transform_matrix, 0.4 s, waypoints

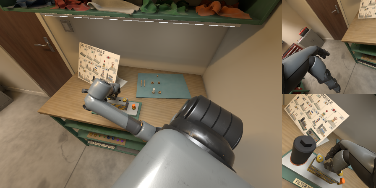R 512 -263 129, 6 -3 -100, 52 -85 6, 6, tips 16 32 123, 24 55 124, 6 55 124, -14 43 56. L 542 273 254, 0 0 -100, -100 0 0, 96, tips 17 13 122, 29 -106 123, 6 -107 125, -18 -107 121. Base. Head -48 48. Camera 103 -59 624, 45 -50 -74, -74 -67 0
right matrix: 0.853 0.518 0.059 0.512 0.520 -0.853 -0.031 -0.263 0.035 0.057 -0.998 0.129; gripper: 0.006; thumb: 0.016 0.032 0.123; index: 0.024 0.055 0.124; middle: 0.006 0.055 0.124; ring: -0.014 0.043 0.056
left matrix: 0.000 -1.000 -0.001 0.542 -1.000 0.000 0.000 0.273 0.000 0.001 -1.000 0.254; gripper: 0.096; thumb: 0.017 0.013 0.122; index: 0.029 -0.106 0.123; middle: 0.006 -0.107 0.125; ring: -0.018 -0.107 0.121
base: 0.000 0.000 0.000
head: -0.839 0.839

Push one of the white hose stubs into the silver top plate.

right matrix: 0.853 0.518 0.060 0.510 0.521 -0.853 -0.031 -0.262 0.035 0.057 -0.998 0.125; gripper: 0.000; thumb: 0.017 0.039 0.122; index: 0.024 0.050 0.122; middle: 0.006 0.052 0.123; ring: -0.013 0.042 0.056
